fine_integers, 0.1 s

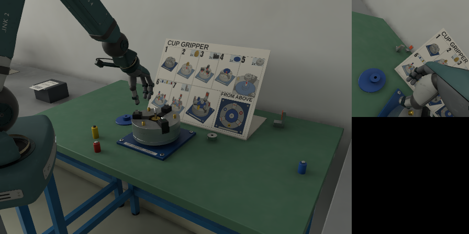R 419 334 109, 3 -6 -100, 69 73 -2, 43, tips 15 18 124, 23 76 125, 6 76 125. Base. Camera 303 -649 505, 21 88 -43, 97 -25 -3
41910,33399,10857,11431,28690,-622,4279,1486,1814,12449,2339,7560,12532,622,7626,12486,0,0,0

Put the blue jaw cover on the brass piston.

38172,37291,8240,10924,29259,-212,4273,1493,1816,12449,2336,7565,12529,620,7632,12482,-2,1,0
